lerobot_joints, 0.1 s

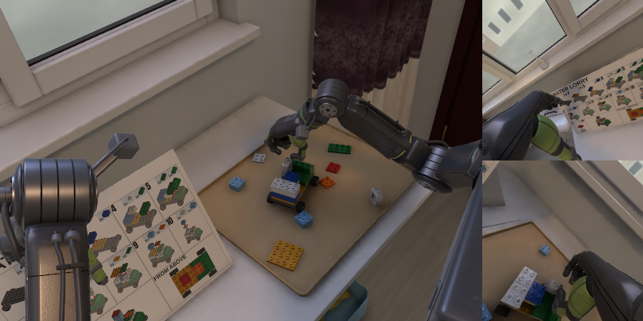R joints 25 34 -5 110 32 -92 15, 505 -309 107, -1 0 -100, 100 1 -1, 13, tips 17 27 107, 17 67 108, 6 44 74, -10 40 66, -21 39 59. L joints 95 48 -59 97 70 -98 42, 533 249 366, 0 0 -100, -100 0 0, 96, tips 15 12 123, 21 -106 124, 4 -106 125, -13 -107 122, -28 -104 102. Torso joints 372. Base. Camera 116 385 835, 45 -59 -67, -84 -53 -9
{"right_j1.pos": 24.6, "right_j2.pos": 33.9, "right_j3.pos": -5.4, "right_j4.pos": 110.4, "right_j5.pos": 32.2, "right_j6.pos": -92.1, "right_j7.pos": 15.2, "right_grip.pos": 14, "right_thumb_x.pos": 17.3, "right_thumb_y.pos": 26.8, "right_thumb_z.pos": 106.8, "right_index_x.pos": 17.2, "right_index_y.pos": 66.8, "right_index_z.pos": 108.0, "right_middle_x.pos": 6.2, "right_middle_y.pos": 43.6, "right_middle_z.pos": 74.3, "right_ring_x.pos": -9.7, "right_ring_y.pos": 40.1, "right_ring_z.pos": 66.0, "right_little_x.pos": -21.4, "right_little_y.pos": 38.8, "right_little_z.pos": 59.4, "left_j1.pos": 94.8, "left_j2.pos": 48.2, "left_j3.pos": -59.4, "left_j4.pos": 97.3, "left_j5.pos": 69.9, "left_j6.pos": -97.7, "left_j7.pos": 42.0, "left_grip.pos": 100, "left_thumb_x.pos": 15.1, "left_thumb_y.pos": 12.0, "left_thumb_z.pos": 123.1, "left_index_x.pos": 21.1, "left_index_y.pos": -105.6, "left_index_z.pos": 124.2, "left_middle_x.pos": 4.0, "left_middle_y.pos": -106.2, "left_middle_z.pos": 125.3, "left_ring_x.pos": -12.5, "left_ring_y.pos": -106.9, "left_ring_z.pos": 121.5, "left_little_x.pos": -28.1, "left_little_y.pos": -104.4, "left_little_z.pos": 102.2, "t1.pos": 371.8, "forward.pos": 0.0, "left.pos": 0.0, "turn_left.pos": 0.0}

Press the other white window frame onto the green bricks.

{"right_j1.pos": 22.6, "right_j2.pos": 35.2, "right_j3.pos": -3.8, "right_j4.pos": 112.7, "right_j5.pos": 34.3, "right_j6.pos": -92.4, "right_j7.pos": 14.4, "right_grip.pos": 14, "right_thumb_x.pos": 17.3, "right_thumb_y.pos": 26.8, "right_thumb_z.pos": 106.8, "right_index_x.pos": 17.1, "right_index_y.pos": 66.5, "right_index_z.pos": 107.9, "right_middle_x.pos": 6.2, "right_middle_y.pos": 43.8, "right_middle_z.pos": 74.6, "right_ring_x.pos": -9.6, "right_ring_y.pos": 40.3, "right_ring_z.pos": 65.2, "right_little_x.pos": -21.2, "right_little_y.pos": 38.8, "right_little_z.pos": 59.5, "left_j1.pos": 94.8, "left_j2.pos": 48.3, "left_j3.pos": -59.4, "left_j4.pos": 97.4, "left_j5.pos": 69.9, "left_j6.pos": -97.7, "left_j7.pos": 42.1, "left_grip.pos": 100, "left_thumb_x.pos": 15.1, "left_thumb_y.pos": 12.0, "left_thumb_z.pos": 123.1, "left_index_x.pos": 21.1, "left_index_y.pos": -105.6, "left_index_z.pos": 124.2, "left_middle_x.pos": 4.0, "left_middle_y.pos": -106.2, "left_middle_z.pos": 125.3, "left_ring_x.pos": -12.5, "left_ring_y.pos": -106.9, "left_ring_z.pos": 121.5, "left_little_x.pos": -28.1, "left_little_y.pos": -104.4, "left_little_z.pos": 102.2, "t1.pos": 371.8, "forward.pos": 0.1, "left.pos": 0.0, "turn_left.pos": 0.0}
